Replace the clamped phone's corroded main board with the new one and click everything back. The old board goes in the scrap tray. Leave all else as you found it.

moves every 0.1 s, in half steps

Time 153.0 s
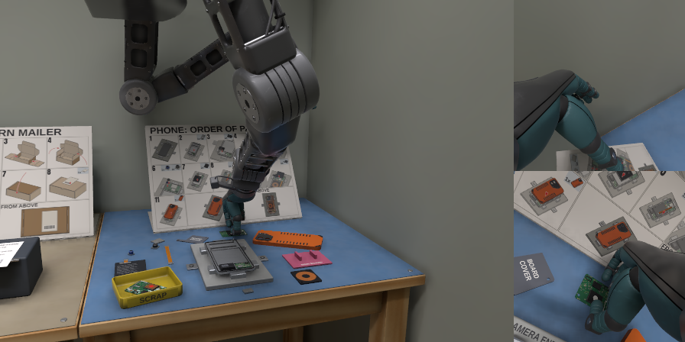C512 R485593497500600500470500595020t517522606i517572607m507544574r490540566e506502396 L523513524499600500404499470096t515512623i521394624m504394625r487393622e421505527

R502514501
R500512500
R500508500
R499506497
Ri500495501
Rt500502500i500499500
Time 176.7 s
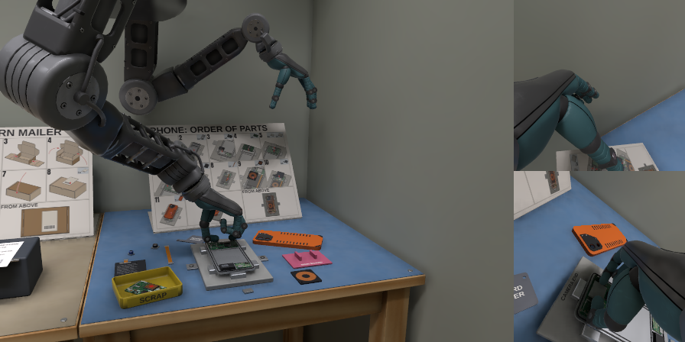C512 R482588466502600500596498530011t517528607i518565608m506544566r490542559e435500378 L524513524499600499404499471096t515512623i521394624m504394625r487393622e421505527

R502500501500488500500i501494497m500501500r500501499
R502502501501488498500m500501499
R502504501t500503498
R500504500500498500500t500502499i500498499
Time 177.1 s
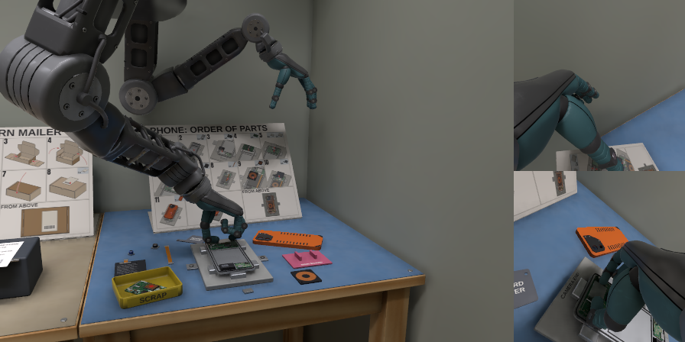C512 R482588466503600501593497535012t517528607i518564608m506545565r490543558e437501376 L523513524499600499404499470096t515512623i521394624m504394625r487393622e421505527

Rt500501500i500500501m500499501r500499501
Rt500498500i500502500
Rt500495500i500505500
Rt499495500
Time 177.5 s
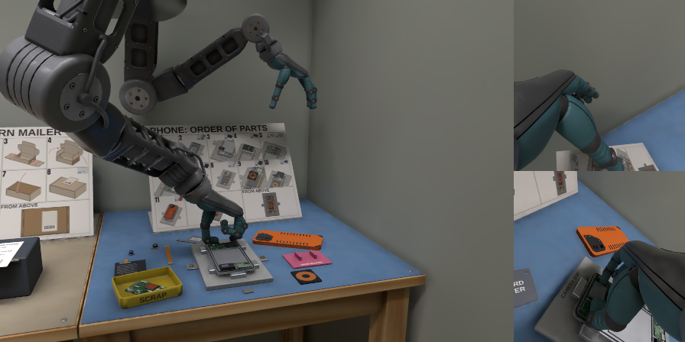C512 R482588466503600501593497536016t517525607i518567608m506544566r490542559e437501376 L524513524499600499404499470096t515512623i521394624m504394625r487393622e421505527

Rt499498500i499504500m500500504r500499503
Rt500500499m500500506r500499505
Rm500500506r500499505
R498498499499504502500m500500504r500500504
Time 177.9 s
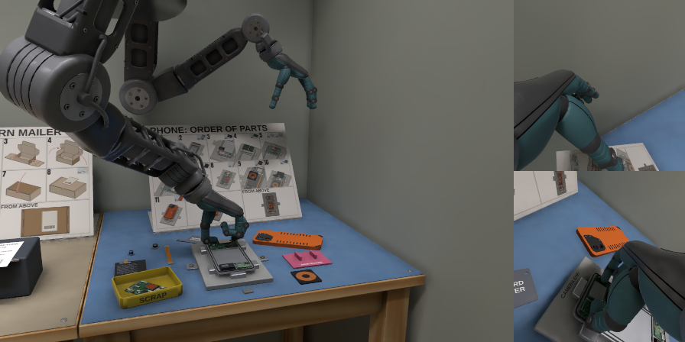C512 R482588466503600501593497536018t517524606i517570608m506543572r490540564e437501376 L524513524499600499404499470096t515512623i521394624m504394625r487393622e421505527

R498494499499510504500
R497492501498512506500t500511500i501489500m500500502r500500502
Rt500502500i500497499m500500501r500500501
Rt500503500i500496499
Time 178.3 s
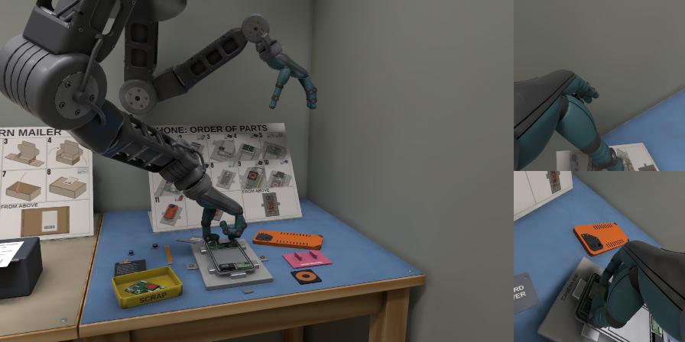C512 R482587466500600500595500530010t517529606i518564608m506543574r490540566e435500378 L523513524499600499404499470096t515512623i521394624m504394625r487393622e421505527

Rt500503500i500499499
Rt500500499i501495499m500500499r500500499
Rt500501500i500496500m499500500r500499500
Rt500503500i500496501m500500501
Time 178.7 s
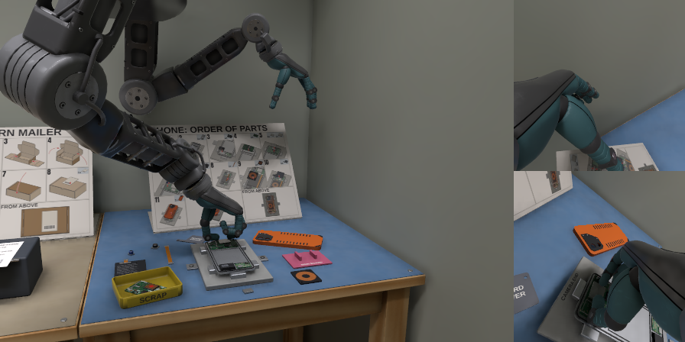C512 R482587466500600500595500530007t517530606i518561607m506543574r490540566e435500378 L524513524499600499404499470096t515512623i521394624m504394625r487393622e421505527

Rm500500501
Ri500498500
Rt500499499i500498499r500501500
Rt501502499i501496498m500500499r500501499
Rt500499500i500499500m500501500r500501500
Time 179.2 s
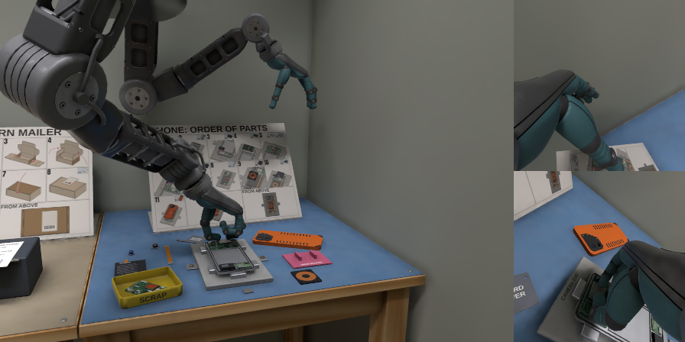C512 R482587466500600500595500530003t517533606i518558607m506543574r490540566e435500378 L524513524499600499404499470096t515512623i521394624m504394625r487393622e421505527

Rt501503499i501497499m500500499r500500499
Rt500501501i500502501m500500501r500500501
R500502500
R500504500
R500506500500502500500
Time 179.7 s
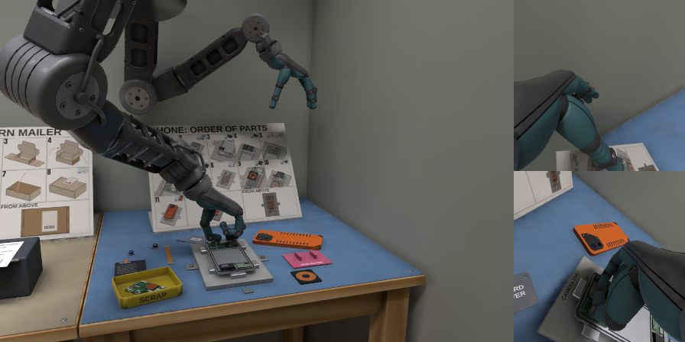C512 R482588466500600500595500530001t518535607i519559608m506543575r490541566e435500378 L524513524499600499404499470096t515512623i521394624m504394625r487393622e421505527

R502510501500504500500
R502514501500504500500
R500520500500504500500t500501500i499501501
R501522498500504500500
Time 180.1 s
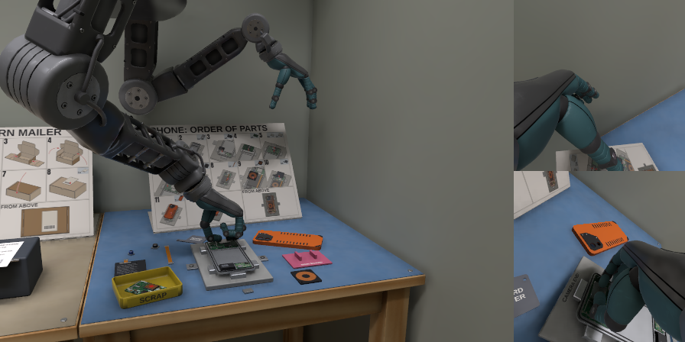C512 R482588466500600501596500527001t517535605i519558606m506543575r490541566e435500380 L523513524499600499404499471096t515512623i521394624m504394625r487393622e420505527

R501524498t501502500i500500501m500500499r500500499
R501520498t501504499i500498500m500500497r500500497
R499510497497498501500t502506499i501496500
R497496497497494501500m500500497r500500497
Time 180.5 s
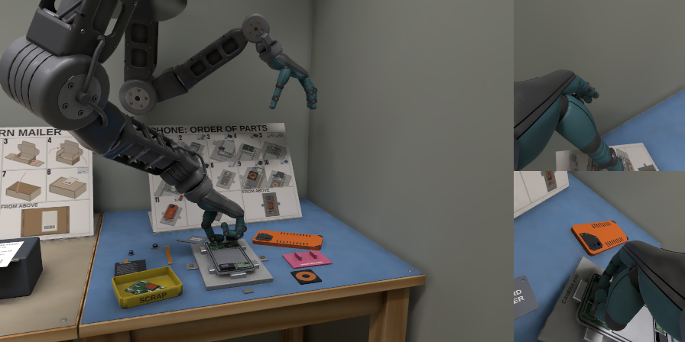C512 R483589466500600501596500527000t518539603i519555605m506543572r490541564e435501380 L524513524499600499404499470096t515512623i521394624m504394625r487393622e420505527

R495478496t501504500m500500497r500500497
R496470499500496500500m500500497r500500497
Rt499495503i499505503m500500504r500500504
hold
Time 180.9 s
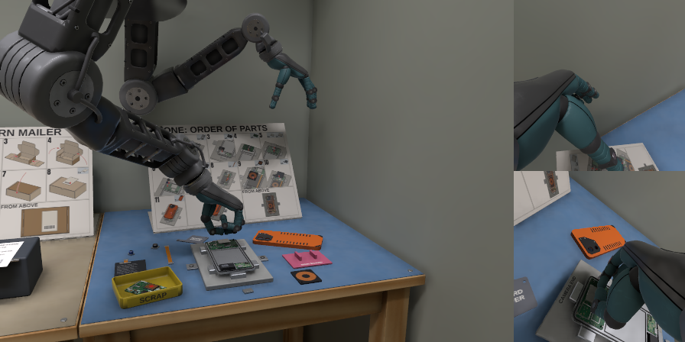C512 R482585466500600500596500529000t518539605i519556607m506543572r490540564e434500378 L524513524499600499404499471096t515512623i521394624m504394625r487393622e421505527

R500500500r500500504
hold
hold
Re508504496 L500500500
hold
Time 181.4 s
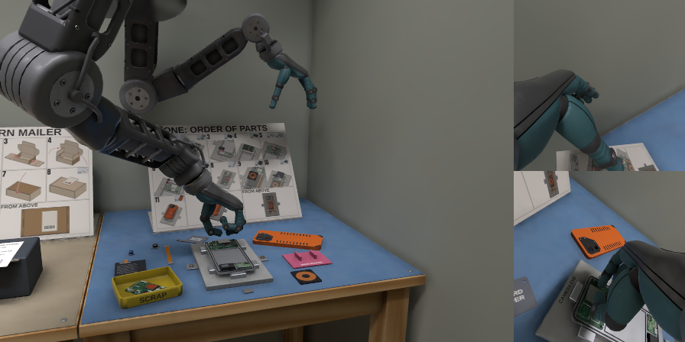C512 R482585466500600500596500529000t517536606i519559608m506543574r490540566e434500377 L523513524499600499404499470096t515512623i521394624m504394625r487393622e421505527

hold
hold
R499504497
R499508497
R501512498498500499500
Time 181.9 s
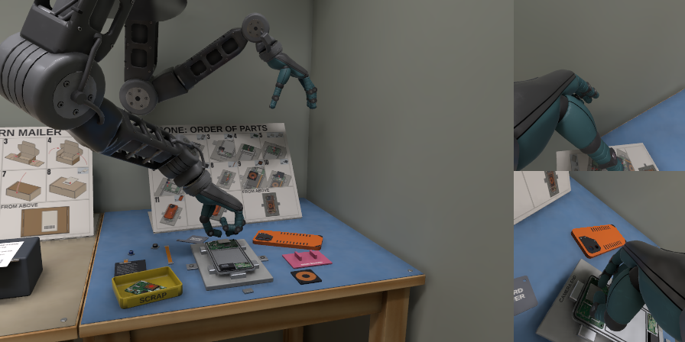C512 R482585466500600500596500529000t517536606i519559608m506543574r490540566e435500377 L524512524499600499404499470096t515512623i521394624m504394625r487393622e421505527

R500512500
R500512500
R500510500
hold
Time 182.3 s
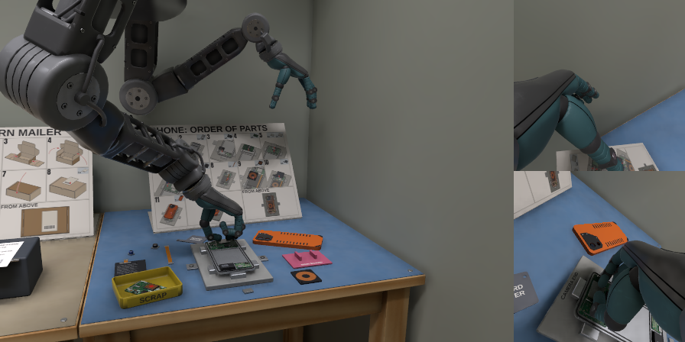C512 R482588466500600500596500529000t517536606i519559608m506543574r490540566e436501378 L524512524499600499404499470096t515512623i521394624m504394625r487393622e421505527

R499504502500502500500
R498504499500508500500i499501500
R498504499500516500500e498500512
R500510500500516500500
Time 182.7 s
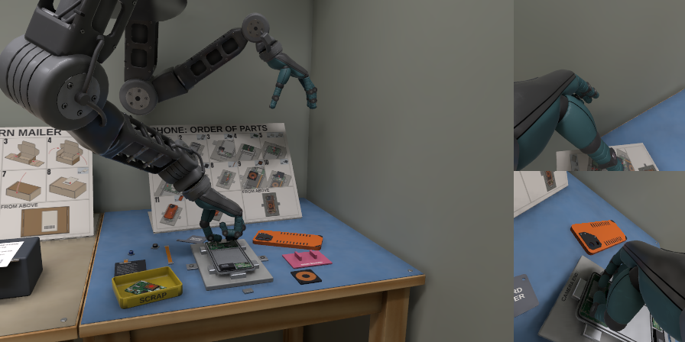C512 R482588466500600500597500524000t517536606i518558607m506543574r490540566e435500379 L524512524499600499404499470096t515512623i521394624m504394625r487393622e421505527

R503516499500510500500t500499500
R501522498500506500500
R501526498498506499500i499502503
R501530498497504501500
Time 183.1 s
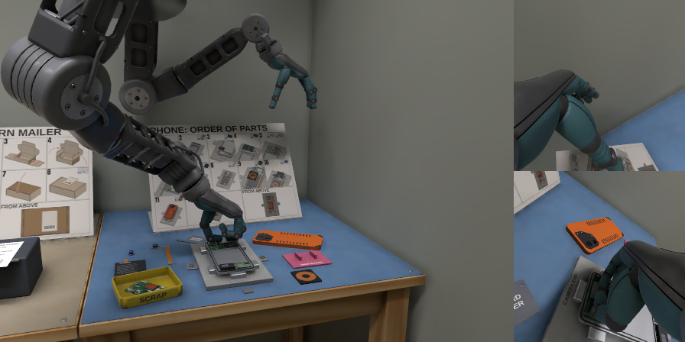C512 R482589466501600501598499518000t516535604i519557605m506543574r490540566e435501381 L523513524499600499404499470096t515512623i521394624m504394625r487393622e420505527

Rt502499502
R499520497497498501500t502499503
R497506497497494501500i498504505
R495488496497484501500t502499504i498505506
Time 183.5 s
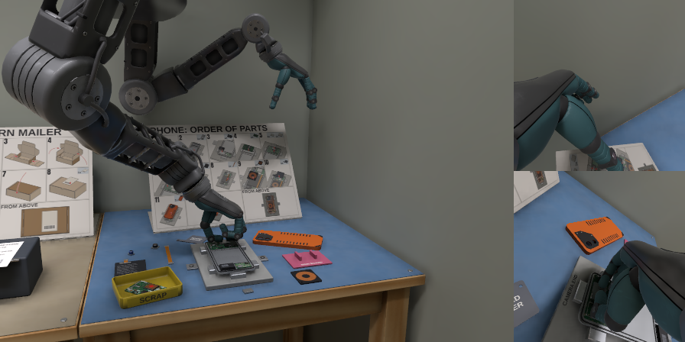C512 R482589466501600501598499519000t517536604i519556605m506543574r490540566e435501381 L524513524499600499404499470096t515512623i521394624m504394625r487393622e421505527

R495472496497478501500t502498504i498506506
R499474497500484500500t501499501
Rt499500499i500499498
R499498502500498500500i501497497
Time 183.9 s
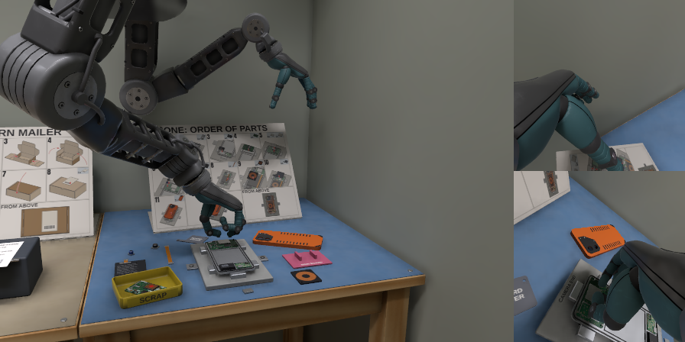C512 R482585466500600500596500529003t518535607i517562611m506543574r490540566e435500377 L524512524499600499404499471096t515512623i521394624m504394625r487393622e421505527

hold
hold
R504496489
R510492476501498498500t500499500i500501500
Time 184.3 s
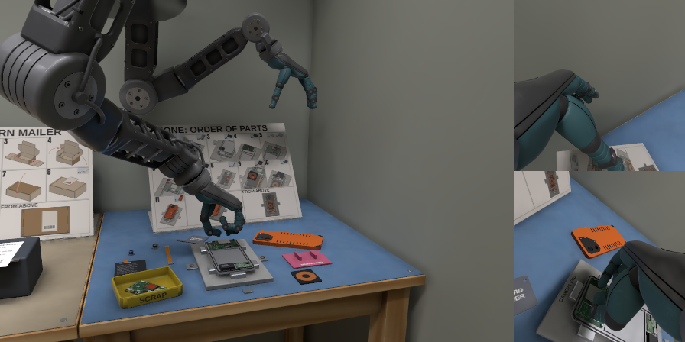C512 R482584465500600500596500530001t517535606i518559608m506543574r490540566e435500376 L524512524499600500404499470096t515512623i521394624m504394625r487393622e421505527

R516494448e525500441
R523498426501496498500t500498500i499502500e538500420
R531500407501494498500e535490408
R532500403501494498500t500497500i499503499e523478411
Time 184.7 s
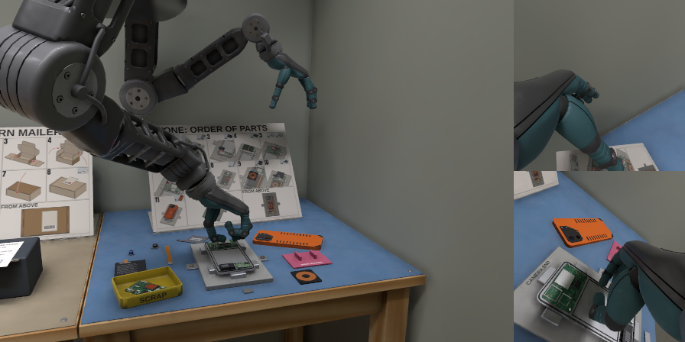C512 R487584452502600500595498532004t517533606i518561608m506543574r490540566e441499362 L524513524499600499404499471096t515512623i521394624m504394625r487393622e421505527

R531500401501494498500e523472413
R531502401501494498500t500497500i500503500e526468416
R530504403501494498500i500502500e529466421
R528508410501494498500t500497500i500503500e528466431
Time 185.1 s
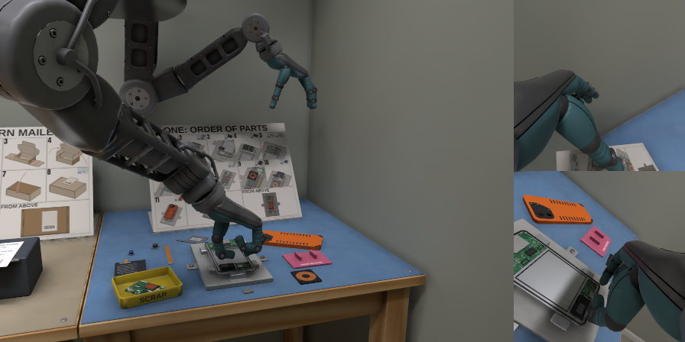C512 R493584431503600501593497537008t517530606i518564608m506543574r490540566e446493344 L524512524499600499404499471096t515512623i521394624m504394625r487393622e421505527

R523522427e522476455
R518532449
R508534473
R503528490
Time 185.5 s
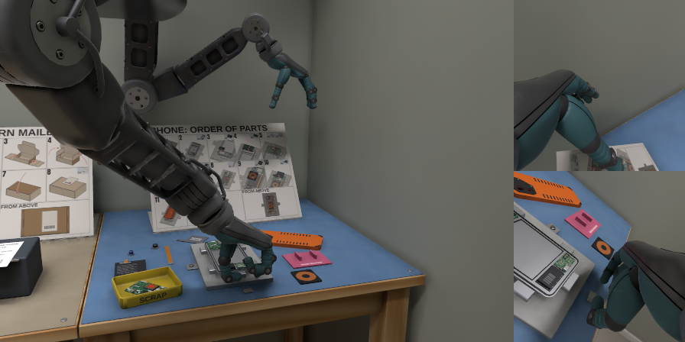C512 R497589420503600501592496538012t517528606i518566608m506543574r490540566e449490338 L524512524499600499404499470096t515512623i521394624m504394625r487393622e421505527

R500516500
hold
hold
hold
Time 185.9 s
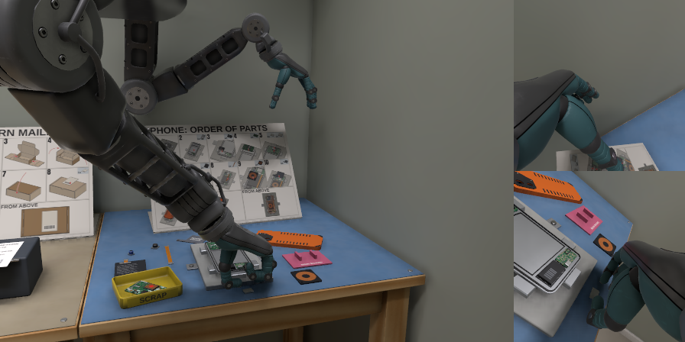C512 R497591420503600501592496538012t517528606i518566608m506543574r490540566e449490339 L524513524499600499404499470096t515512623i521394624m504394625r487393622e421505527

R500506500500498500500
R500512500
R501516498500498500500
R500516500
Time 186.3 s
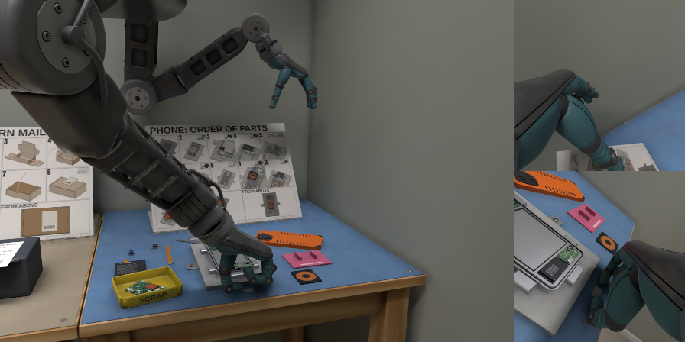C512 R497594420503600501592496539012t517528606i518566608m506543574r490540566e449491340 L523512524499600499404499470096t515512623i521394624m504394625r487393622e421505527

R501512498
R500506500
hold
hold
Rt500505500i500495500
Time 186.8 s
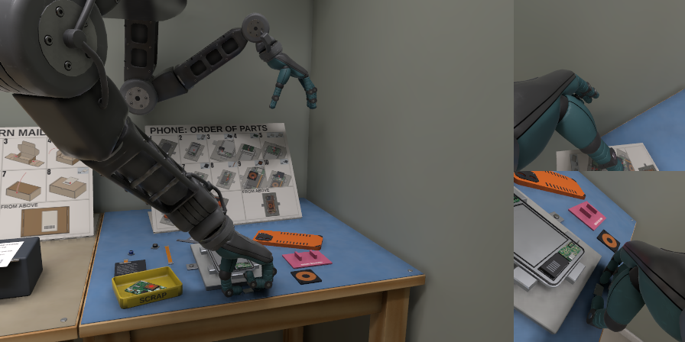C512 R497595420503600501592496539012t517528606i518566608m506543574r490540566e449492340 L524512524499600499404499471096t515512623i521394624m504394625r487393622e421505527

hold
Ri500495500
hold
Ri500499500
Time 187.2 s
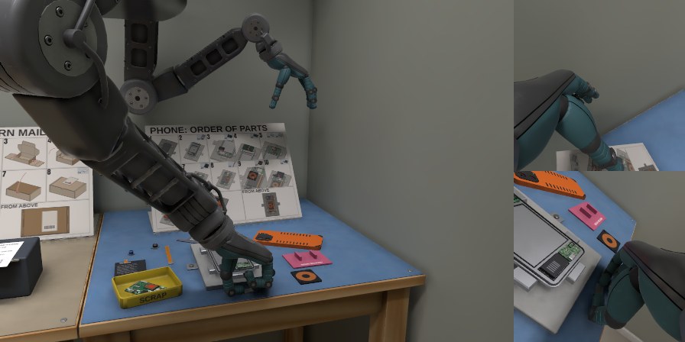C512 R497595420503600501592496539005t517532607i518562608m506543574r490540566e449492340 L524512524499600499404499470096t515512623i521394624m504394625r487393622e421505527

Rt500499499i500497499m500500499
Rt501502498i501495498m500500497r500500497
Rt501504497i501493496
Ri501495497m500500497r500500497
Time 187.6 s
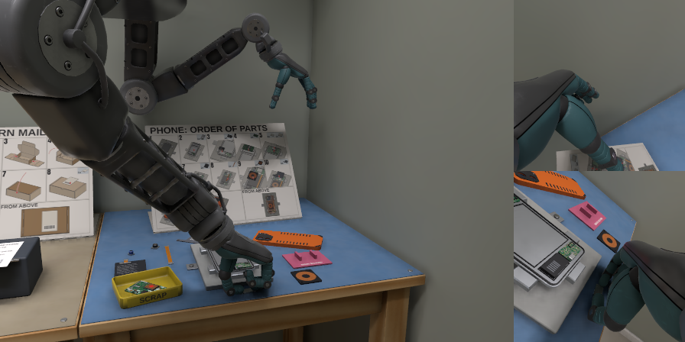C512 R497595420503600501592497539005t518532606i518561608m507543572r490541563e449492340 L524513524499600499404499470096t515512623i521394624m504394625r487393622e421505527

R500498500t500507497i501492497m500500497r500500497
R500492500m500500497
R499478502m500500497r500500497
R498466506m500500497r500500497
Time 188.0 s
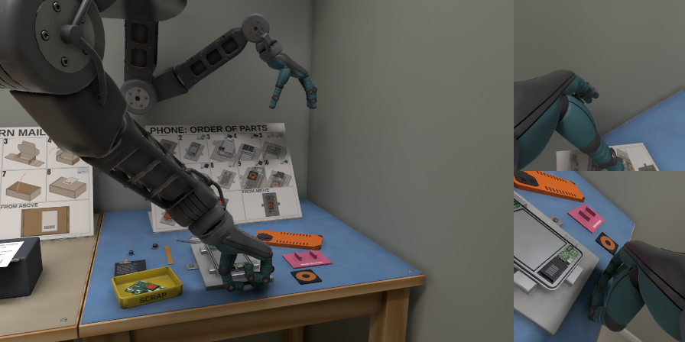C512 R497592420503600501592497539005t518532607i518560608m507543568r490541560e449491339 L524513524499600499404499471096t515512623i521394624m504394625r487393622e421505527

R494456519t500506497i501493496m500500497
R490454539500502500500t500505498i501494497m500500497r500501497
R482466566500504500500t500504498i501495497m500500497e484518533
R475480587500506500500m500501498e476530557
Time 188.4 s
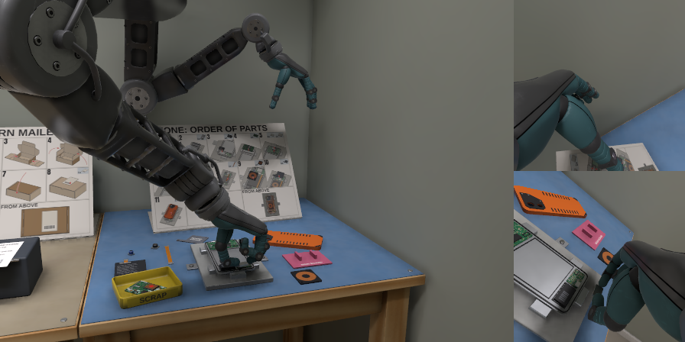C512 R494584429503600501593497537005t518532607i518560608m507543564r490541557e447491341 L524513524499600499404499470096t515512623i521394624m504394625r487393622e421505527

R471492600500508500500t500503498r500501499e472536577
R470498604500508500500i501496498m500501500r500501500e471534587
R471502600500508500500e474530590
R473502594500508500500e477526587
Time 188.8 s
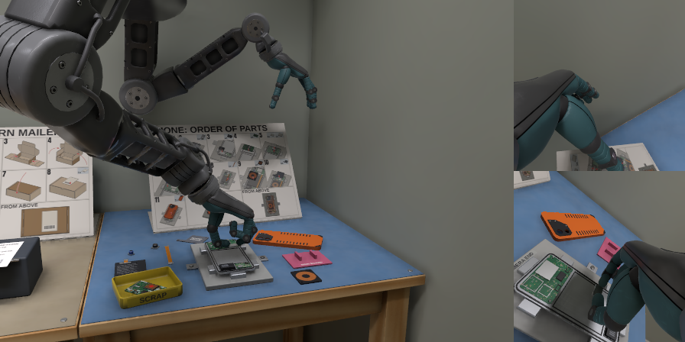C512 R488584450503600501595497532005t518532607i518560608m507545564r490542557e441498358 L524512524499600500404499470096t515512623i521394624m504394625r487393622e421505527

R475506580500506500500e485520575
R480512563500504500500
R489520536
R496522513
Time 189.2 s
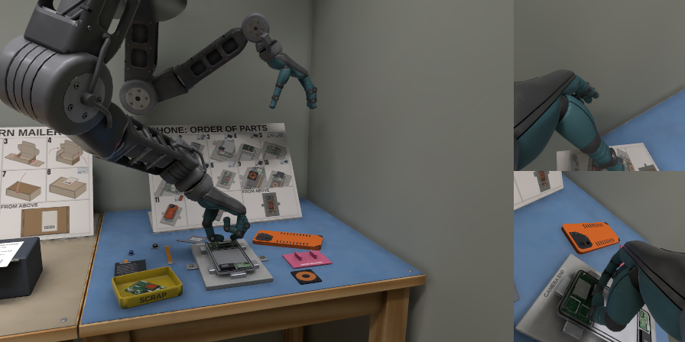C512 R484587461503600500596497529005t518532607i518560608m507545564r490542557e439501371 L524512524499600500404499470096t515512623i521394624m504394625r487393622e421506527

R500516500
hold
hold
hold
R503500499500502500500
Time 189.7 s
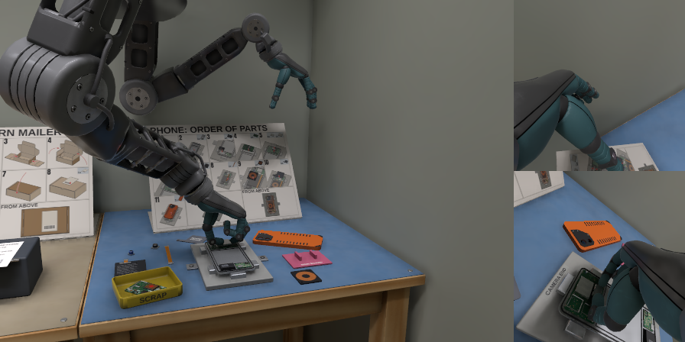C512 R485588461503600501595497529005t518532607i518560608m507545564r490542557e440502372 L524513524499600499404499470096t515512623i521394624m504394625r487393622e421506527

R503502497
R503504499
hold
R500502500t500501499i500499499
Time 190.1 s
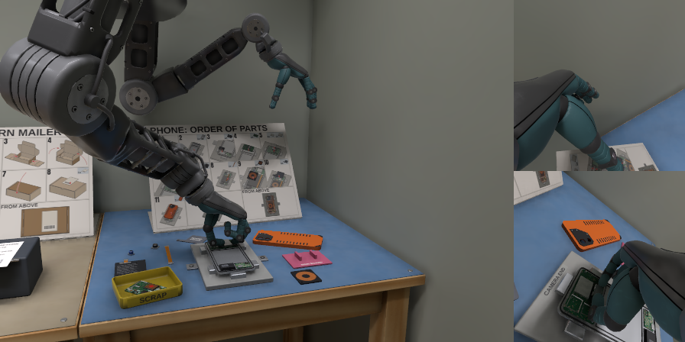C512 R485588461503600501596497529005t518532607i518560608m507545564r490542557e440502372 L523513524499600499404499470096t515512623i521394624m504394625r487393622e421506527

Rt500499500i500501500
Rt500496500i500503500
Rt500494501i500505500
Rt499497500i499505500m500499504r500499503
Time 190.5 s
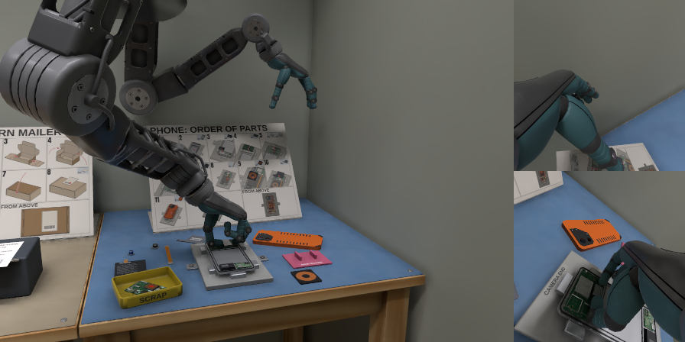C512 R485588461503600501596497529012t518527607i518564608m507545564r490542557e440502372 L524513524499600499404499470096t515512623i521394624m504394625r487393622e421506527

Rm500499507r500499505
Rt500501499m500499507r500499505
Rm500500506r500499505
R499496502499500504500r500499505
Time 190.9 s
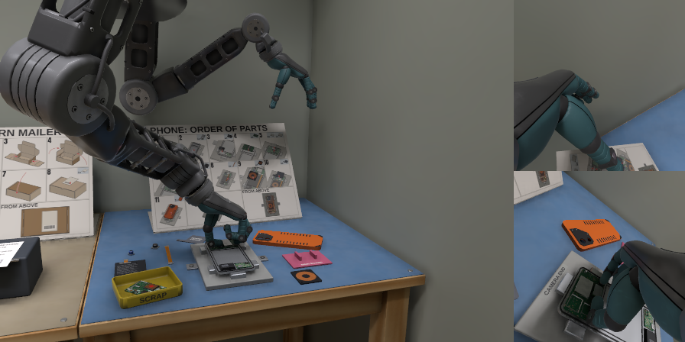C512 R485588461503600501596497529012t517528606i517566608m507543572r490541563e440502372 L524513524499600499404499470096t515512623i521394624m504394625r487393622e421506527

R497492501498498506500t500505500i501495500m500500503
R497492501
R498496499499500502500i501495500
Rt500502500i500496500
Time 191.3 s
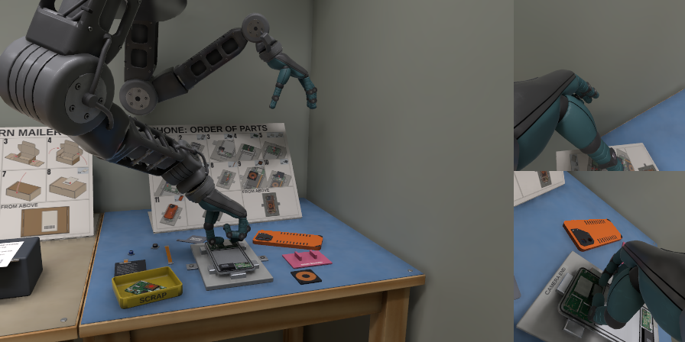C512 R484587461500600500596500529005t517532606i518561608m507543574r490540566e440502372 L523513524499600499404499471096t515512623i521394624m504394625r487393622e421506527

hold
Rt500502500
Rt500498499i500498499
Rt501501499i501496498m500500499r500500499
R500502500t500499499i500499499m499500500r499500500
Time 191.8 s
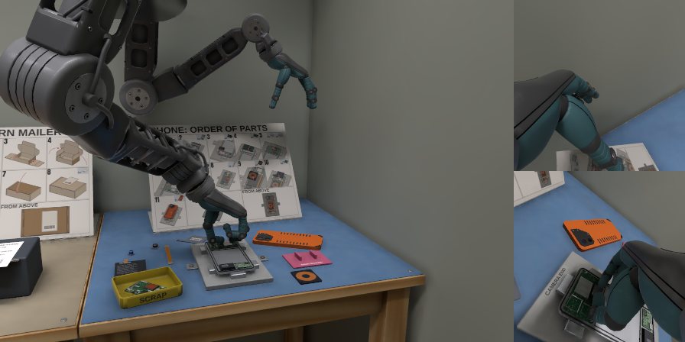C512 R484587461500600500596500529002t518533606i519557607m507543574r490540566e439502372 L524513524499600499404499470096t515512623i521394624m504394625r487393622e421506527

R500504500t500503499i500498499m500500499r500500499
R502506501t500502501i500502501m500500501r500500501
R502508501
R502512501500502500500t500500501
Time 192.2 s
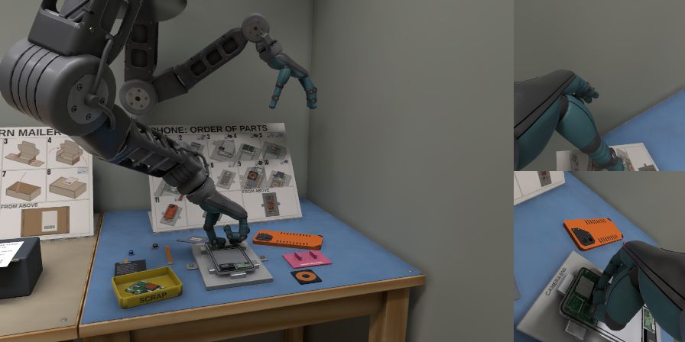C512 R485588461501600500596499529000t518535606i519557607m506543575r490540566e440502373 L524512524499600499404499470096t515512623i521394624m504394625r487393622e421505527

R501516498500504500500i499502501
R501520498500506500500
R503520499i499503502
R503520499i499503503
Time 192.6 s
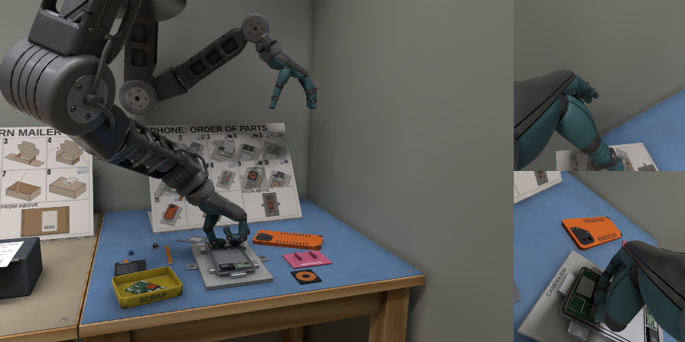C512 R485589461501600501597499526000t517535604i519557605m507543575r490540566e440502374 L523513524499600499404499470096t515512623i521394624m504394625r487393622e421505527

R501514498t501500501i500502502m500500499r500500499
R501502498497496501500t501503500i500499501m500500497r500500498
R501486498497494501500t501506499i500496500r500500497
R501472498m500500497r500500497
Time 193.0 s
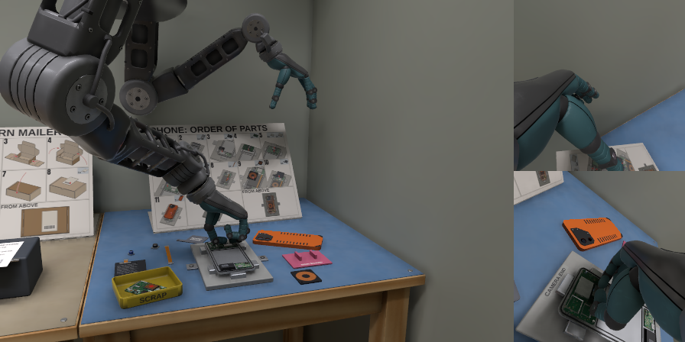C512 R485587461500600500596500528000t518539604i519555606m507543572r490540564e439502373 L524513524499600499404499471096t515512623i521394624m504394625r487393622e421506527

R498474499500498500500t500497502i500503502m500500502r500500502
R498488499500498500500
Ri499504502
hold
